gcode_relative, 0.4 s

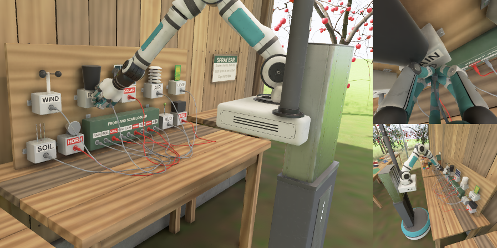R 733 241 238, 78 6 -62, -62 -5 -78, 4, tips 0 -13 143, 13 0 145, 6 8 141, -4 7 140, -8 -3 145. Base. Camera -371 1099 514, 58 -78 -25, -79 -60 6

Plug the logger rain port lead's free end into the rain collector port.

G91 G1 X-3.3 Y0.7 Z-1.4 A0.0 B0.0 C0.0 S13.2
